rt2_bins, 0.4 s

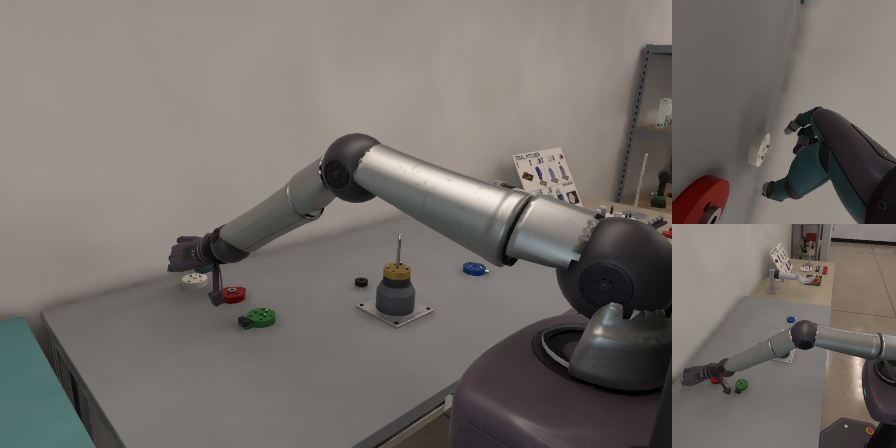R 891 74 51, 64 -54 -54, 64 77 0, 52, tips 15 1 124, 15 92 125, 6 43 74, -10 40 66, -21 39 60. Base. Camera -103 546 500, 71 -64 -30, -67 -75 3

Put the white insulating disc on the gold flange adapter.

0 137 128 124 133 135 129 117 128 128 128 128 128 128 128 128 128 128 128 128 128 128 128 128 128 128
